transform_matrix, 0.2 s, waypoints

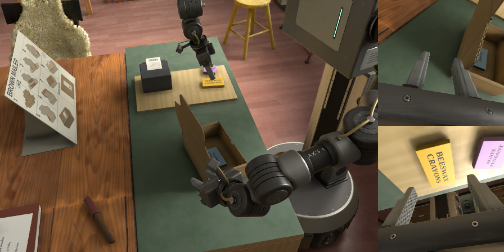R 366 -270 841, -32 13 -94, -37 -93 0, 79. L 665 250 903, 14 -85 -51, -99 -16 0, 36. Base. Camera 924 800 1670, -28 -67 -69, -91 42 -4
right matrix: 0.872 -0.375 -0.315 0.366 -0.351 -0.927 0.131 -0.270 -0.341 -0.003 -0.940 0.841; gripper: 0.079
left matrix: 0.083 -0.987 0.140 0.665 -0.498 -0.163 -0.852 0.250 0.863 0.001 -0.505 0.903; gripper: 0.036
base: 0.000 0.000 0.000

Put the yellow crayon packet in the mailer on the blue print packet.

right matrix: 0.871 -0.377 -0.316 0.365 -0.354 -0.926 0.130 -0.269 -0.341 -0.001 -0.940 0.829
left matrix: 0.082 -0.987 0.141 0.665 -0.499 -0.163 -0.851 0.250 0.862 -0.001 -0.506 0.903
